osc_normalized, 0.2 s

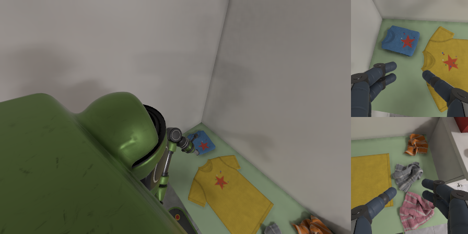R 401 -320 1112, 56 -12 -82, -6 -99 10, 44, tips 0 -32 146, 12 30 146, -12 30 146. L 400 319 1112, 56 12 -82, 6 -99 -10, 45, tips 0 32 146, 12 -31 147, -12 -31 147. Base. Head 54 46. Camera 79 66 1796, 41 57 -72, 81 -58 0

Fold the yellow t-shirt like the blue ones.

[0.006, 0.006, 0.000, 0.000, 0.000, 0.000, 0.29, 0.000, 0.000, 0.000, 0.000, 0.000, 0.000, 0.000, 0.000, 0.000, 0.006, 0.006, -0.004, 0.000, 0.000, 0.000, 0.29, 0.000, 0.000, 0.000, 0.000, 0.000, 0.000, 0.000, 0.000, 0.000, 0.198, 0.283, 0.000, 0.000, 0.000]
